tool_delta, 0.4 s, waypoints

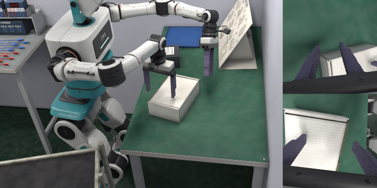R -32 1014 1304, -2 100 1, -88 -3 48, 115. L 197 999 1389, -10 88 -46, -40 -46 -79, 47. Base. Camera 1118, -7 61 79, 99 12 0

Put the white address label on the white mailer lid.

R532461480494493500443 L477485472490537456497 B500500500
